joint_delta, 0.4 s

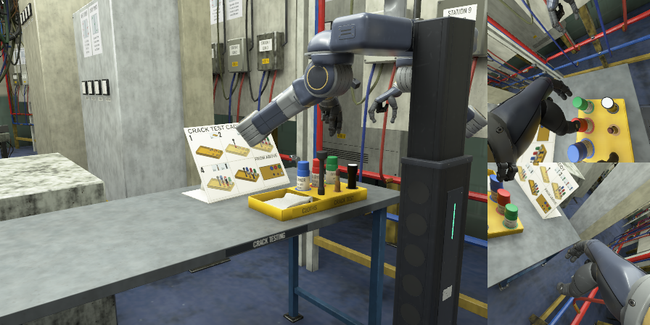R joints 101 59 -55 111 90 -99 -29, 335 -400 264, 0 1 -100, 86 51 1, 56, tips 15 11 124, 24 82 125, 7 82 126, -10 40 66, -22 39 59. L joints 11 61 -66 123 52 -94 33, 304 -68 246, 0 1 -100, -48 88 1, 56, tips 15 -11 124, 24 -82 125, 6 -82 125, -10 -40 66, -22 -39 59. Torso joints 635. Base. Camera -662 1014 420, 80 -56 -20, -58 -82 -2

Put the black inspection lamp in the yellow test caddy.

R500500500500500500500501t500500500m500500500r500500499l500500500 L524577620446626455432501t500501500i500499500m500499500r500500500l500500499 B500500500
